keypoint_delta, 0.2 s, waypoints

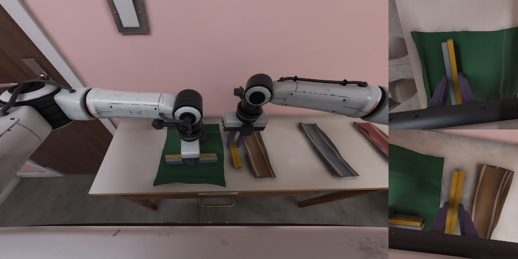R 159 453 277, 0 100 0, 100 0 2, 27. L -13 454 214, 0 100 0, -4 0 100, 25. Base. Head 0 52. Camera 1272, 0 79 61, 100 0 0

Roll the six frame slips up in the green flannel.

R500498500508500500493500500 L500497500500500492500500507 B500500500
